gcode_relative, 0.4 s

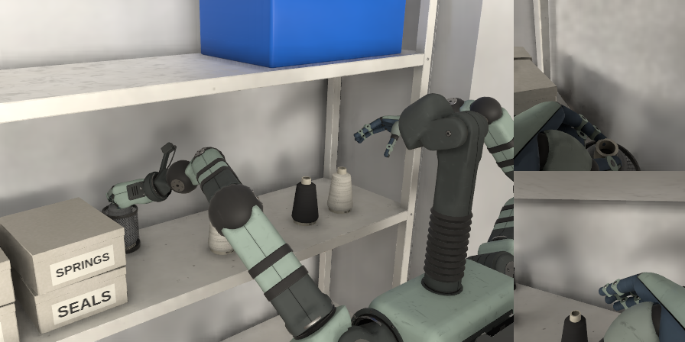R 429 -235 228, 16 75 -64, 97 -1 23, 81, tips 13 -10 103, 18 89 104, 3 90 105, -11 90 102. L 705 299 126, 81 -13 -57, -18 -98 -3, 6, tips 13 -29 104, 13 -59 105, 5 -37 53, -9 -36 47. Camera -401 748 599, 75 -57 -33, -60 -80 0

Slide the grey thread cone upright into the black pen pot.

T1 G91 G1 X-0.1 Y-0.3 Z0.0
T2 G91 G1 X0.1 Y-0.3 Z-2.1 A0.0 B0.0 C0.0 S0.0
T2 M100 (thumb) -0.4 6.5 1.7
T2 M100 (index) -0.6 -7.6 1.4
